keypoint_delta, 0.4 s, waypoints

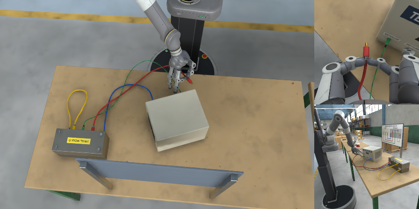R 121 1442 798, 33 86 -39, -77 1 -64, 3, tips 0 -16 159, 30 107 171, 0 11 161, -30 99 174. Base. Camera 2408, -3 91 40, 100 3 0

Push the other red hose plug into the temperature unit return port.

R438508486469498468471497482t500516490i500502499m500475483r500496502 B500500500
